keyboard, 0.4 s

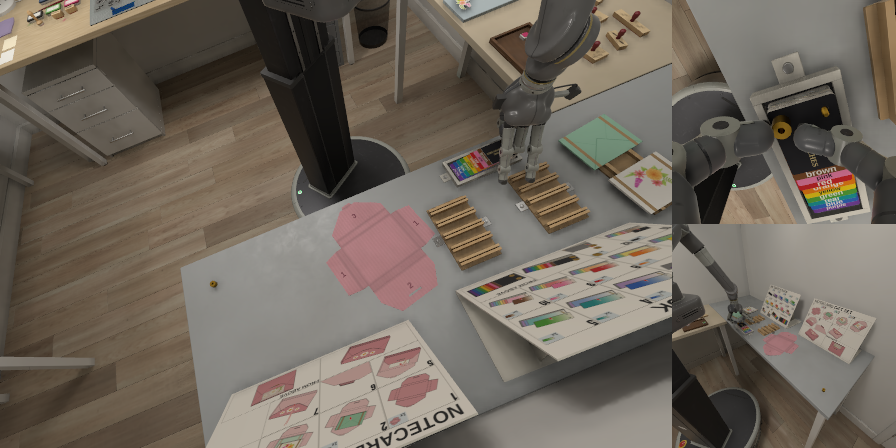R 332 675 518, 0 100 2, -2 2 -100, 14, tips 0 -20 158, 30 122 159, 0 17 160, -30 123 159. Base. Camera 1516, -14 90 41, 99 16 0

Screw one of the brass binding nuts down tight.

> d1 w1 q51 l1 x1
